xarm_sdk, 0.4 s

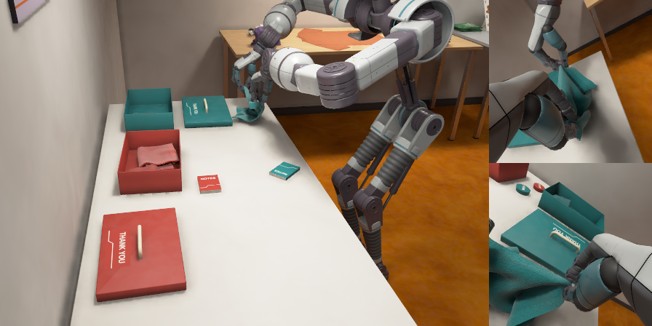R 517 -386 112, 0 -1 -100, 98 -19 0, 0, tips 22 50 152, 30 68 154, 6 63 152. L 515 -175 109, 1 -4 -100, -16 99 -4, 2, tips 22 -51 150, 29 -72 153, 6 -73 154. Base. Camera 1206 1530 789, -30 -83 -47, -94 33 2
right.set_servo_cartesian([516.5, -386.3, 111.7, -179.8, 0.5, 79.1])
right.set_gripper_position(0)
right.move_thumb(22.4, 49.7, 151.7)
right.move_index(30.5, 68.2, 154.4)
right.move_middle(5.8, 63.3, 151.6)
left.set_servo_cartesian([514.7, -175.0, 109.3, -177.7, 0.5, -170.9])
left.set_gripper_position(11)
left.move_thumb(22.4, -50.6, 150.4)
left.move_index(29.3, -72.2, 153.1)
left.move_middle(6.3, -73.0, 153.7)
base.move(0.0, 0.0, 0.0)

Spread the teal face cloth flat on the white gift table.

right.set_servo_cartesian([516.3, -360.3, 164.2, -179.7, 0.4, 79.1])
right.move_thumb(23.4, 61.5, 147.6)
right.move_index(29.6, 56.2, 149.6)
right.move_middle(5.8, 63.6, 151.6)
left.set_servo_cartesian([519.8, -147.1, 163.3, -178.5, 0.2, -168.8])
left.set_gripper_position(0)
left.move_thumb(23.5, -58.7, 147.3)
left.move_index(29.3, -65.2, 151.1)
left.move_middle(6.3, -68.9, 151.7)
